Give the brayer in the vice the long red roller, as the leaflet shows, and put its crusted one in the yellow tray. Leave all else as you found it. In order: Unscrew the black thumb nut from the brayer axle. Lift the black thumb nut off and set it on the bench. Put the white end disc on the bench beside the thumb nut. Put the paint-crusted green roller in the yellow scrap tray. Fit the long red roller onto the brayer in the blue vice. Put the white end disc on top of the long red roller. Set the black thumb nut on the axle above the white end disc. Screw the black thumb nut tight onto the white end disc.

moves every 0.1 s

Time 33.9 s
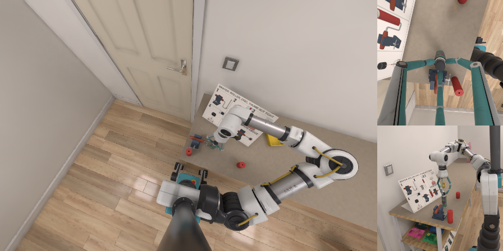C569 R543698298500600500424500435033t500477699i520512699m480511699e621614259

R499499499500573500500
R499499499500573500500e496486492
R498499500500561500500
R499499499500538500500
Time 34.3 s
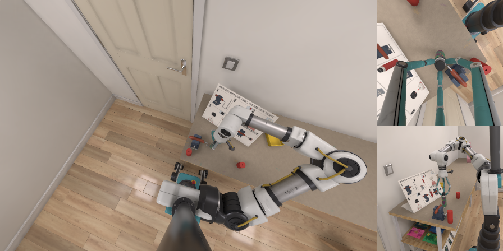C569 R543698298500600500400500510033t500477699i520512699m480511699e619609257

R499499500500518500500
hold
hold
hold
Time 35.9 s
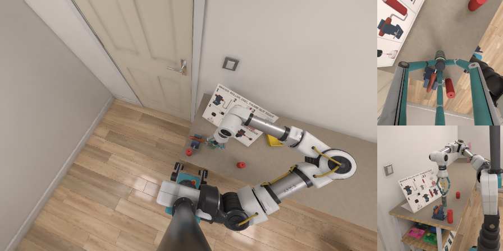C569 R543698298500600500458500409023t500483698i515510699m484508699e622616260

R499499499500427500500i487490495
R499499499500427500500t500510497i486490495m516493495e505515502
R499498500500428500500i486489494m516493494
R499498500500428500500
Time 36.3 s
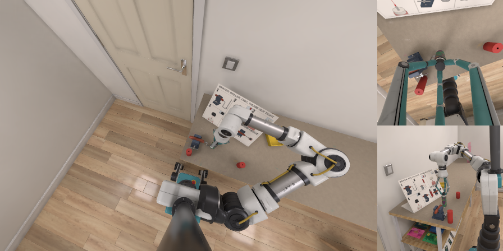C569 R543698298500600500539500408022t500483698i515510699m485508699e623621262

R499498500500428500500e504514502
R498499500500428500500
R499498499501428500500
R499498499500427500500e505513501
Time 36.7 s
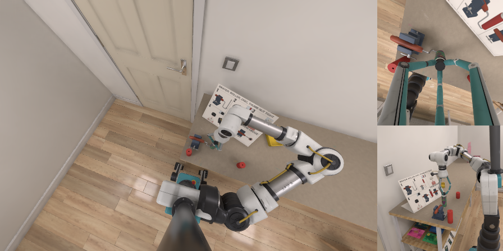C569 R543698298500600500590500456022t500483698i515509699m484508699e624626263

R499498500500427500500
R498498500500427500500
R498499500500428500500e503514502
R499499500500428500500
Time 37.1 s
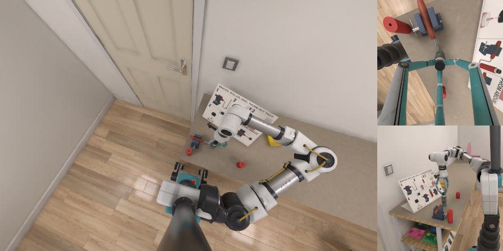C569 R543699299500600500589500546022t500482698i515509699m485508698e624630265

R498498499500428500500e504512500
R498498499500428500500
R499498499500428500500e503509499
R498499499500427500500
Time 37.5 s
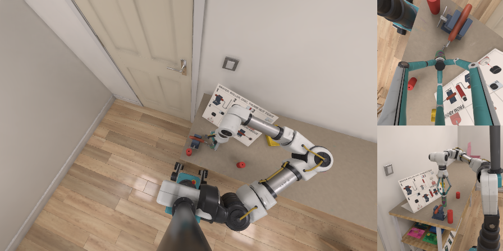C569 R543698298500600500536500593022t500482698i515509699m485508698e624634266

R498498499500427500500
R499498499500427500500e502513501
R499498500500428500500
R498498499500432500500e501510501
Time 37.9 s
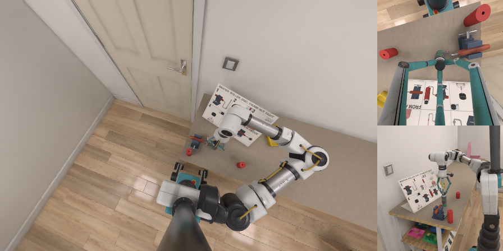C569 R543698298500600500455500589022t500482698i515509699m485508698e625637267

R499499499500451500500
R499499499500473499500
hold
hold
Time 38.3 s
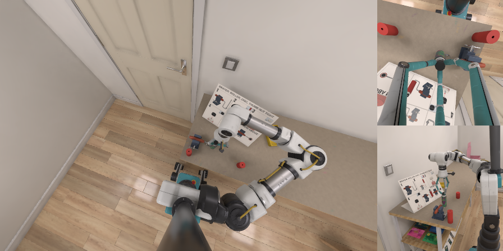C569 R543698298500600500422500563022t500482698i515509699m485508698e624639268

R499498499500499500500
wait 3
Rt500506498i493495497m508497497
Rt500499500i500500501m501500500
Ri501500500m499500500
R498499500t500498500i501500500m499501500
Rt500498500i501500499m499501500
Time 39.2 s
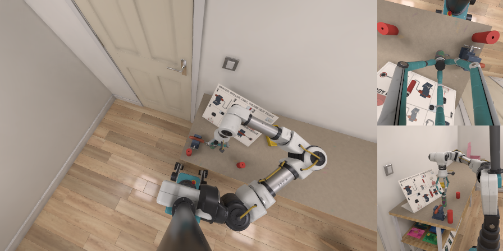C569 R543698298500600500422500562026t500481699i517510699m483509699e624639268

Rm499501500
hold
R499499499i502501500m499501500
R499499499500511500500t500499500m498501500
R499499499500532500500t500498501i502501501
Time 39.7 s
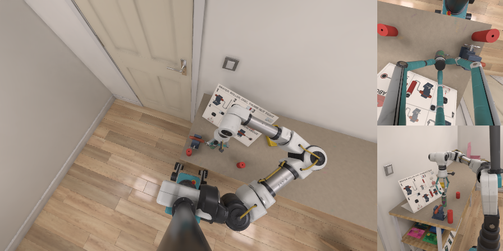C569 R543698298500600500426500567031t500479699i519511699m481511699e624639268

R499499499500551500500e502493494
R498499499500562500500m499501501
R498498499500565500500
R499499499500567500500e501492494
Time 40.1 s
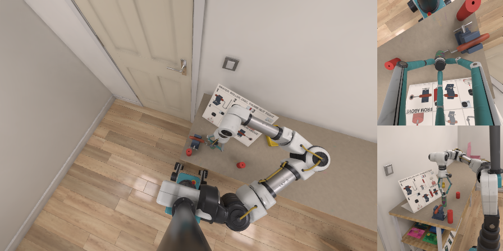C569 R543698298500600500485500599034t500477700i520512700m480512700e624636267

R499499500500567500500
R499499499500567500500e502489492
R499499499500567500500
R499498499500567500500
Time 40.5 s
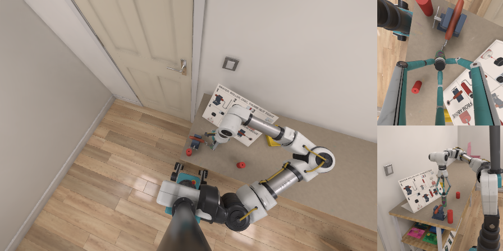C569 R543698298500600500558500581034t500477700i520512700m480512700e624632265

R499499499500567499500
R498499500500567499500
R498499500500567500500
R498499500500568500500e502487491
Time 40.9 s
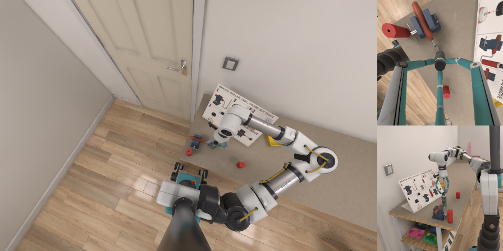C569 R543698298500600500598500518034t500477700i520512700m480512700e624630265

R499499499500568500500
R499499499500567500500
R499499499500567500500e500489492
R499499499500567499500
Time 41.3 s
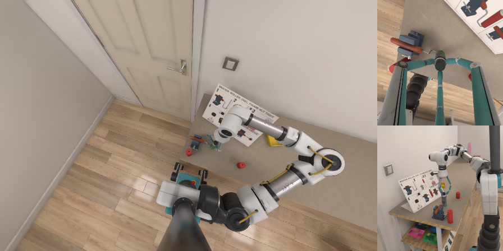C569 R543698298499600500583500444034t500477700i520512700m480512700e624625263

R499499499500567499500
R498499499500567499500e500489494
R498498500500556500500
R498498499500536500500
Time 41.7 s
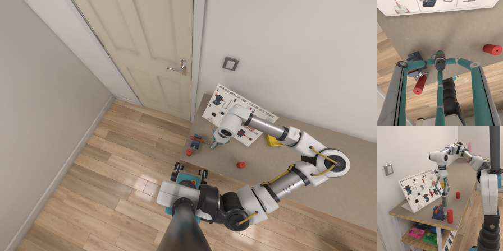C569 R543698298500600500527500404034t500477700i520512700m480512700e623621261

hold
hold
hold
hold
R499499499500498500500t500503500i498498500m503498500
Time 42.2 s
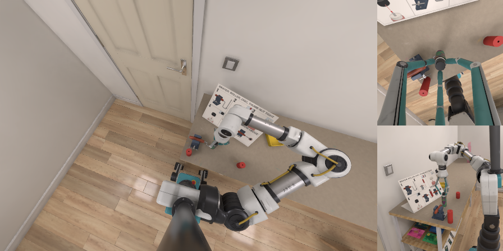C569 R543698298500600500518500402034t500477700i520512700m480512700e623620261

R499499500500496500500t500505500i496497500m505497500
R499499500500494500500t500501500i499500500m501499500
R499499500501490500500t500505499i494497498m506496498
R499499500501473500500t500510497i488493496m512493496
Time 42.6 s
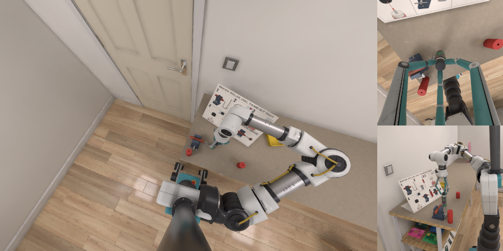C569 R543698298500600500523500403027t500480699i517510700m483510700e623621261

R499499499500454500500t500514495i482489493m518490493e503508500
R499498499500439500500t500512496m518491493
R499498499500433500500i485489494m519492493
R499498499500430500500
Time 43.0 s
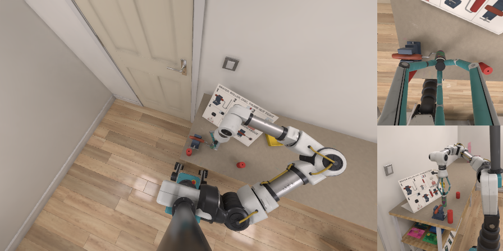C569 R543698298499600500575500434022t500483698i514510699m484508699e624624263

R499498499500430500500e502512502
R499498500501429500500
R499497500501429500500
R499497500501429500500
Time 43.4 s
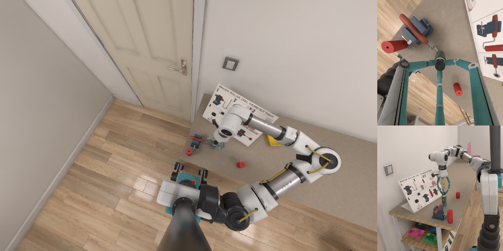C569 R543698298500600500600500508022t500483699i514509699m484508699e624628264

R499497500500429500500e502512502
R499497500500429500500
R499497500500430500500
R499497500500430500500i486490494m519494494e503512501
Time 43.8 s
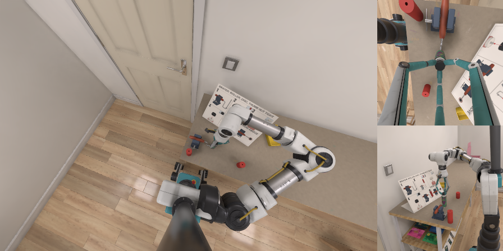C569 R543698299500600500563501578022t500483699i515509699m484508699e625633266

R499497500500429500500
R499497500501429500500e502510500
R499497500501429500500
R498497500500429500500e503509500
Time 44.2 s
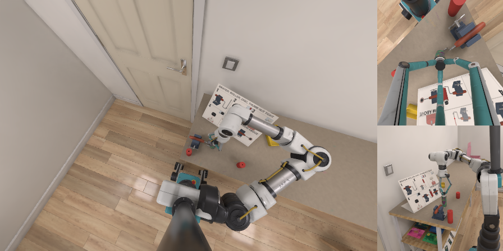C569 R543697298500600500487500599022t500483699i516508699m486509699e625636267

R498499500500433500500i483491494m515491494
R498499500500452499500
hold
R498499499500490500500
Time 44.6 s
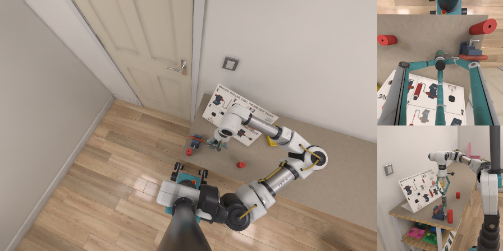C569 R543697298500600500433500574022t500483699i516508699m486509699e624638268

R499499499500497500500i482492494
hold
hold
hold
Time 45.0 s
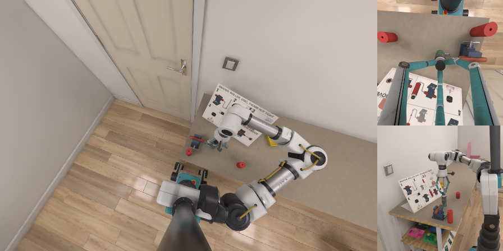C569 R543697298500600500431500572022t500483699i516509699m485509699e624638268

R500488499500502500500t500513496i482490493m517491493
R503480497500504500500
R516488490500505500500
R531506482500506500500
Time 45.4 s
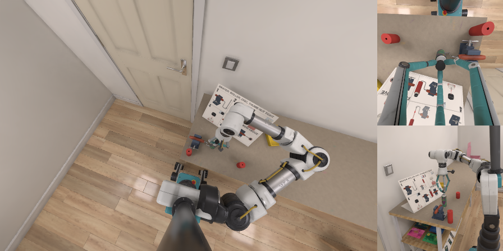C569 R545693297500600500434500575022t500483699i516509699m485509699e626637266

R541525477500506500500e531519445
R544537475500506500500
R541545477500506499500
R536550478500506499500
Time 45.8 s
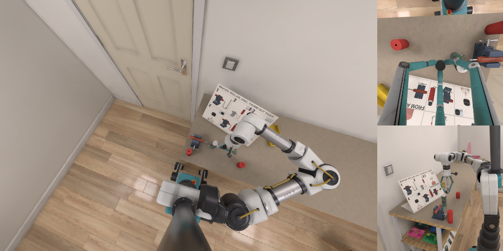C569 R559704290500600500439500579022t500483699i516509699m485509699e635644248

R530553482500506499500
R525555485500506499500i481490493m518490493
R518552489500506500500
R511547493500506500500
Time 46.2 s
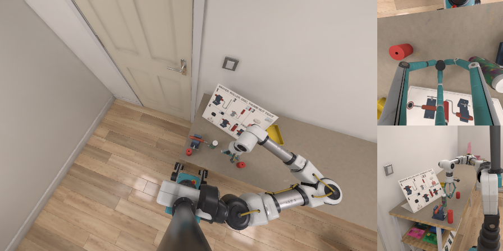C569 R567720286500600500444500583022t500483699i516509699m485509699e639653234

R505537496500506500500
R501527497500506499500
R499516499
hold
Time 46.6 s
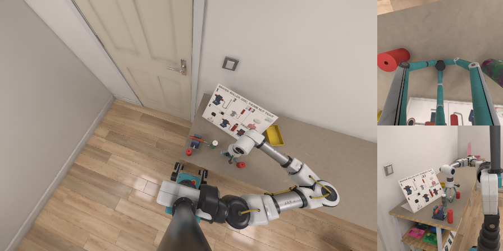C569 R569733285500600500450501587022t500483699i515509699m485509699e639656232

hold
R499499499
hold
hold
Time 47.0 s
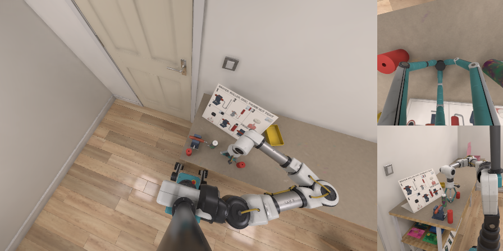C569 R569734285500600500451501587022t500483699i515509699m485509699e639657232

R499499500500501500500t500506498i490495497m509495497
R499499500500502500500t500501500i500500501m500500501
R499499500500503500500t500499500i501500500m499500500
R499499499500504500500t500498500i501500500m499501500
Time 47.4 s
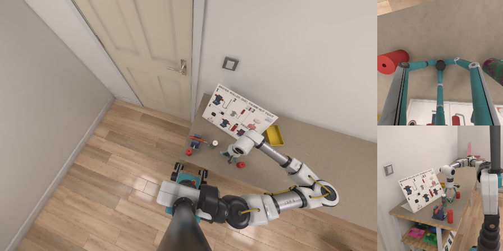C569 R570734285500600500453500588026t500482699i517510699m483510700e640657232

R499499499500504500500t500498500i501501499m499501499e502496494
R499497499500503500500t500498500i502501500m498501500
R498487499500501500500t500492500i507504500m492505500
R498475500500498500500t500491500i507504500m492505500
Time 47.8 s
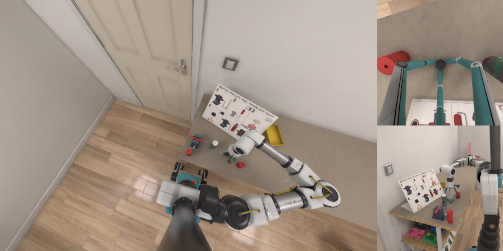C569 R570732284500600500455500589038t500475699i522513699m478513699e640655231

R494460502500496500500m494503500
R490449504500496500500i502501500
R483442508500495500500t500499500
R477440511500495500500e493476529
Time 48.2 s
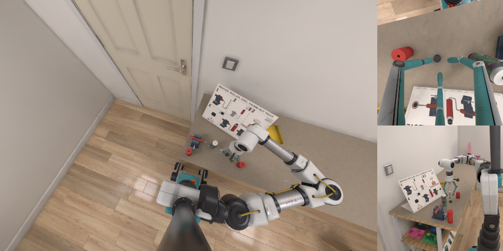C569 R567718286500600500451500587046t500471699i525514699m474515699e639651235

R472440513500495500500
R469440514500496500500
R466442515500495500500
R464447517500495500500
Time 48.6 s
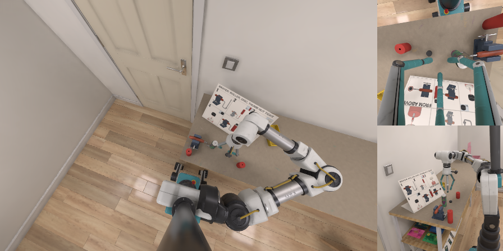C569 R558698291500600500447500585046t500471699i525514699m474515699e634641249

R459463519500495500500
R458483520500495500500e474484544
R466508516500495500500
R477527510500496500500
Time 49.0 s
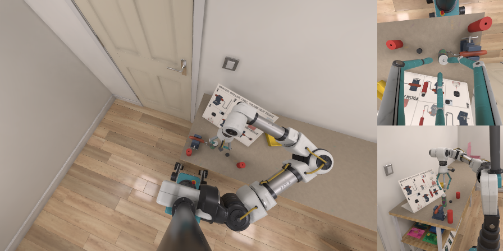C569 R545692297500600500441500581046t500471699i525514699m474515699e626635264

R489533504500496500500
R495529501500496500500
R498518500
R498508499501498500500
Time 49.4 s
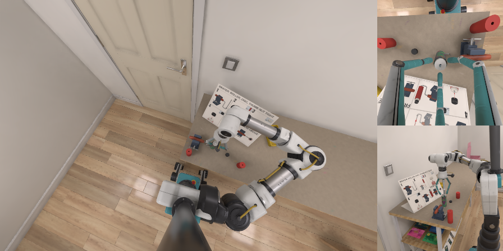C569 R543701298500600499438501579046t500471699i525514699m474515699e625640268

hold
hold
hold
Rt500504500i496498500m504498500
Rt500510500
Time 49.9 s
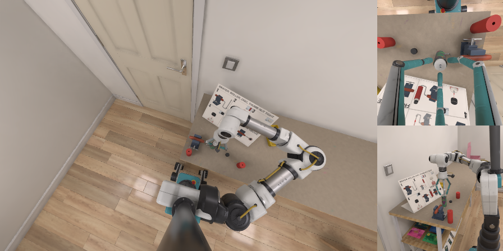C569 R543701298500600500438500578044t500472699i524514699m475514699e625640268

Rt500504500i496498500m504498500
Rt500504500i496498500m504498500
Ri497498500m504498500
Rt500501500
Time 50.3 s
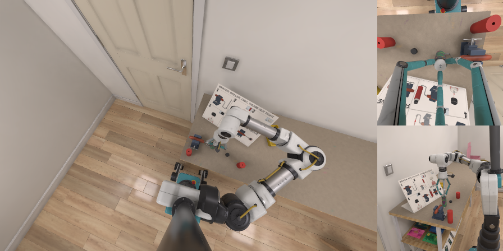C569 R543701298500600500438500578032t500478699i520512699m480511700e625640268

Rt500505499i492495498m508496498
Rt500510497i486492495m514492495
R499494500500501500500t500512496i484491494m516491494
R499484500500502500500t500512496
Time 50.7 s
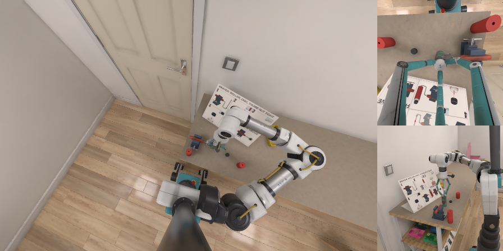C569 R543701298500600500438500578029t500480698i518510699m482511699e625640268

R500470500500504500500i484492494m515491494
R502457500500505500500i483491494m515490494e499480494
R512459501500505500500e506484485
R527475503500505500500t500512496e515495473
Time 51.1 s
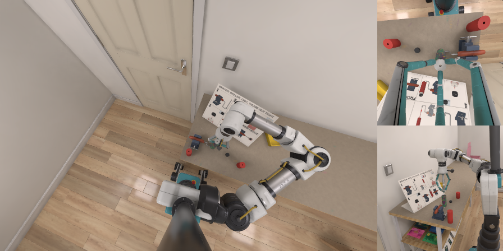C569 R544690298500600500442500581028t500480698i518510699m482511699e625635266

R539500504500505500500i482491494m516490494e522509464
R544523505500505500500
R542539505500505500500
R537547504500505499500
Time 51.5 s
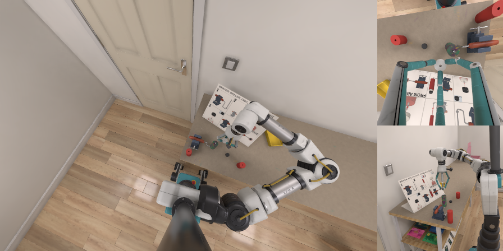C569 R556692300499600500446500584028t500480698i518511699m482511699e632639254

R532551503500505499500
R528554503500504499500
R525556503500504499500e512523472
R521557502500505500500
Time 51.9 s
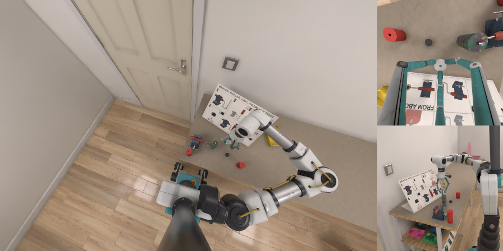C569 R567709301500600500450500587028t500480698i518511699m482511699e636648246

R516553501501505500500
R510548500501505500500
R505539500501505499500
R502529500500505499500
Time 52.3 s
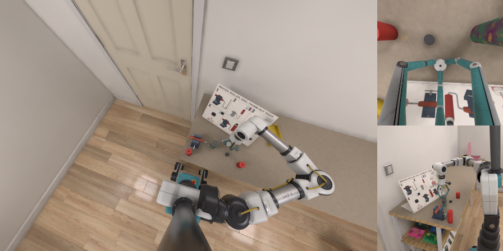C569 R573729303500600500456500590028t500480698i518511699m482511699e637655242

R500518500500504499500
R499510499
hold
hold
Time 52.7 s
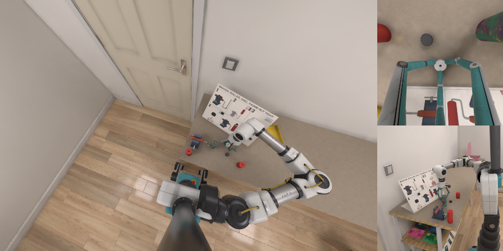C569 R573734303500600500459501591028t500480698i518511699m482511699e637657242

hold
Ri483489494m516489494
Rt500509498i487492496m512492496
R499499500500501500500t500503500i496497499m504497499
R499499500500503500500t500499500i500501500m500501500
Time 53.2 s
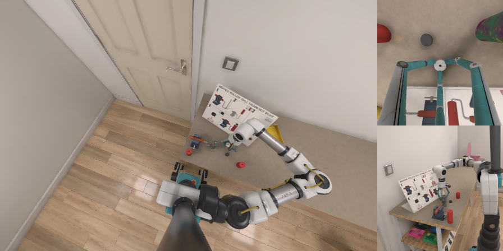C569 R573734303500600500460500592030t500479699i518511699m481511699e637657242

R499499500500504500500i501501500m499501500
R499499499500504500500t500499499i501501500m499501500
R499499499500503500500t500498500i502501500m498501500
R499498499500503500500t500494500i505504500m494503500
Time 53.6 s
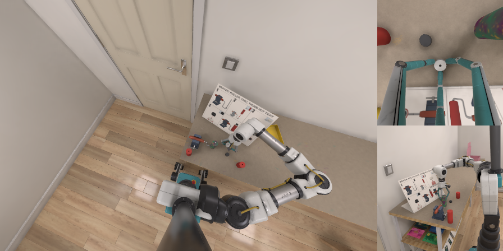C569 R573734303500600500464500593035t500477698i521512699m480512699e637657242

R499488500500501500500t500491501i510506500m490505500
R498476500500499500500t500492501i507504500
R498461500500497500500m497502500e501485498
R498449499501496500500
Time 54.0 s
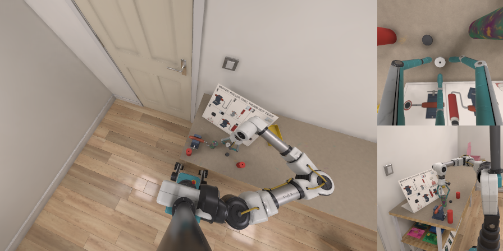C569 R573726303500600500463500593054t500468699i529517699m471517699e637654242

R497441499500495500500t500499500
R495437499500495500500
R492435499500495500500
R490434498500495499500e495476510
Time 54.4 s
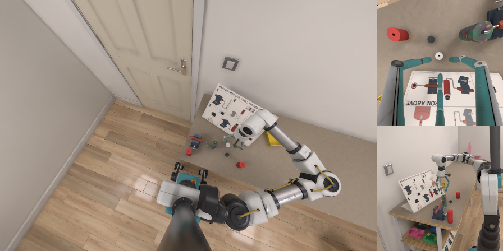C569 R571705302500600500458499591054t500467699i529517699m471517699e637647243

R487434497500495499500e493474513
R484435497499495500500e492472514
R479437497499495500500
R474440496499496500500
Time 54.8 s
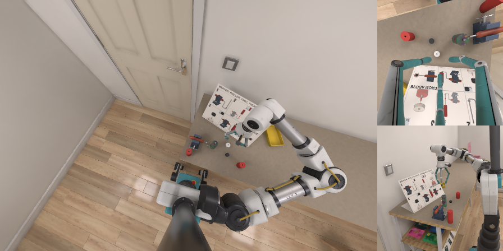C569 R566684301500600500452500588054t500467699i529517699m471517699e634638248

R465446495500496500500
R457458493500496500500
R453485493500495500500
R454513493500495500500e484496528
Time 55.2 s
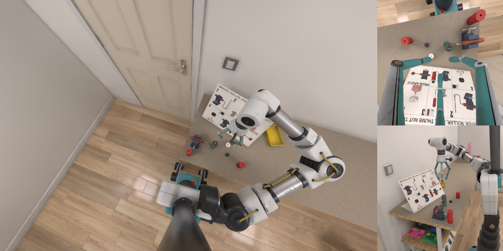C569 R553673300500600500448500585054t500467699i529517699m471517699e627629259

R462538494500495500500e491509520
R472552495500495500500e496517514
R481559496500495500500
R487560497500495501500
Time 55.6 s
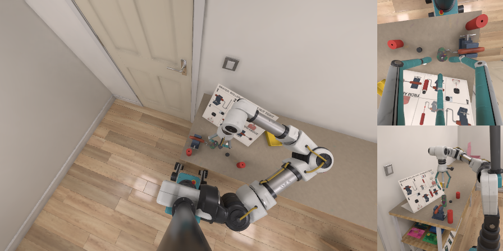C569 R545690299501600500443500582054t500467699i529517699m471517699e624633266

R491556498500496501500
R494549498500496501500
R497539498500496500500
R498530499500495500500e504514497
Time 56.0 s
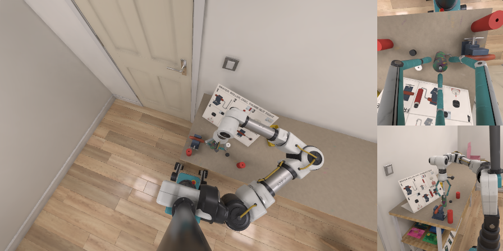C569 R543705298500600500440500580054t500467699i529517699m471517699e625642268

R498518499
hold
hold
R499500499
hold
